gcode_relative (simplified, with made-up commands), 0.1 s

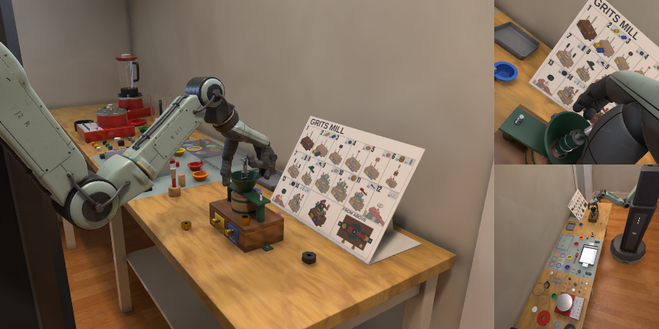R -43 583 945, -1 -1 -100, 1 100 -1, 96, tips 20 -2 149, 31 114 150, 8 114 150, -13 48 79. Base. Camera 815 49 1327, -80 50 -33, 53 85 0

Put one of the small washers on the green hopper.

G91 G1 X0.0 Y0.1 Z5.9
